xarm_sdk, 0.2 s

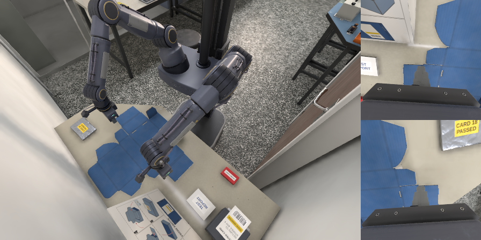R 537 -236 72, 0 0 -100, -26 -97 0, 0. L 632 127 72, -1 0 -100, -26 -97 0, 0. Base. Camera 767 327 839, -45 -29 -85, -51 86 -3
right.set_servo_cartesian([536.9, -235.5, 71.9, -179.8, 0.0, -15.2])
right.set_gripper_position(0)
left.set_servo_cartesian([631.6, 127.3, 72.3, 179.8, 0.5, -15.1])
left.set_gripper_position(0)
base.move(0.0, 0.0, 0.0)

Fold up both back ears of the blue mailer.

right.set_servo_cartesian([539.6, -236.6, 71.3, -179.8, -0.2, -15.2])
left.set_servo_cartesian([635.1, 126.7, 71.9, 179.9, 0.1, -15.1])
left.set_gripper_position(1)
